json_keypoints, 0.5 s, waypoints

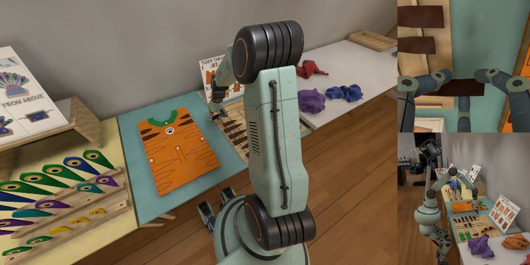R 465 -159 72, 1 0 -100, 51 86 1, 37, tips 0 -26 146, 22 13 146, -23 14 147. Base. Head -28 55. Camera 38 176 692, 50 -27 -82, -47 -88 0
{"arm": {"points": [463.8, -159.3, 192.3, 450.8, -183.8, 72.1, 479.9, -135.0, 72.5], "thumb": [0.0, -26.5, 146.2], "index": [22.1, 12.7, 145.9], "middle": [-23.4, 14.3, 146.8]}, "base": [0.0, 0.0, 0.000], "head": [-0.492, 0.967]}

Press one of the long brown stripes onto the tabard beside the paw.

{"arm": {"points": [478.6, 32.5, 193.3, 467.9, 14.8, 73.2, 490.3, 50.3, 73.4], "thumb": [0.0, -23.3, 145.2], "index": [21.1, 13.1, 145.7], "middle": [-19.2, 9.6, 145.3]}, "base": [-0.1, -0.2, 0.000]}
